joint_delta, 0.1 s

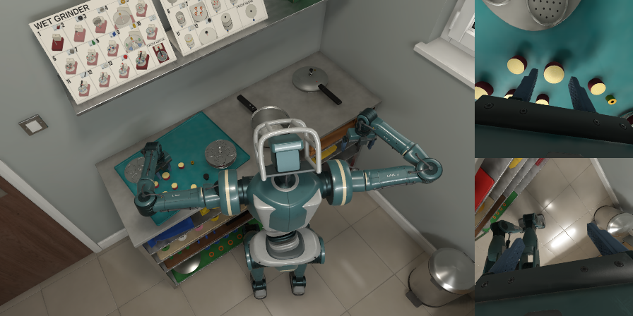R joints 35 103 -16 132 -69 97 -143, 275 -367 194, 0 0 -100, 0 -100 0, 110. L joints 81 97 -88 99 90 -82 45, 332 548 47, 0 0 -100, 67 -74 0, 54. Torso joints 359. Base. Camera -614 140 1498, 57 2 -82, -7 -100 -7

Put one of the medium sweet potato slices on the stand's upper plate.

R500500501500500500500500 L496498496499499507502500 B500500500
